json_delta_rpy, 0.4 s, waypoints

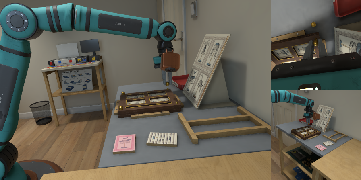R 810 266 66, 0 0 -100, 99 15 0, 15. Camera 801 -584 293, -16 95 -28, 98 14 -11

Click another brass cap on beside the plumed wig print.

{"arm": {"position": {"x": 0.4, "y": -0.1, "z": -16.3}, "rotation": {"roll": 0.1, "pitch": -0.1, "yaw": 0.0}, "grip": 0.06}}
